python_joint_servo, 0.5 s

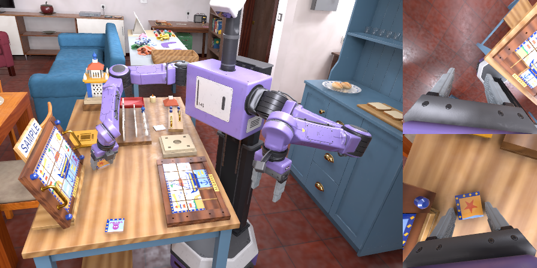R joints 89 38 71 92 -69 -111 5, 520 -248 20, -1 -41 -91, -100 3 0, 67. L joints 123 104 73 128 -36 -136 -105, 339 420 192, 0 0 -100, -4 -100 0, 67. Torso joints 719. Base. Camera 979 725 733, -65 -59 -48, -70 71 6
right.servo_j([1.557, 0.667, 1.245, 1.614, -1.200, -1.938, 0.079])
right.gripper.move(0.067)
left.servo_j([2.148, 1.814, 1.270, 2.238, -0.620, -2.371, -1.840])
left.gripper.move(0.067)
torso.move(0.719)
base.move(0.000, 0.000, 0.000)

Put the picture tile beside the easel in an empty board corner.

right.servo_j([1.568, 0.669, 1.244, 1.619, -1.187, -1.947, 0.082])
right.gripper.move(0.045)
